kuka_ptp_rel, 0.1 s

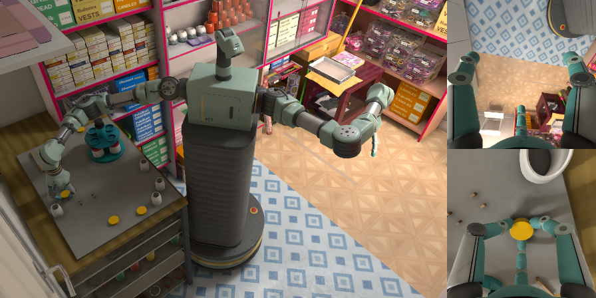R joints 40 74 -44 73 110 -100 126, 409 -616 27, 0 0 -100, -18 -98 0, 33, tips 0 -24 145, 22 12 145, -22 13 145. L joints 101 41 71 115 37 119 71, 49 607 245, 0 0 -100, 0 -100 0, 142, tips 0 82 147, 71 -41 147, -71 -41 147. Torso joints 359. Base. Camera 1243 195 1270, -70 -11 -70, -17 98 3

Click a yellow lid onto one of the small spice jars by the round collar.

R: PTP_REL {A1 0.70, A2 0.25, A3 0.16, A4 0.46, A5 0.62, A6 -1.29, A7 -1.16}
R: GRIP(18.4)
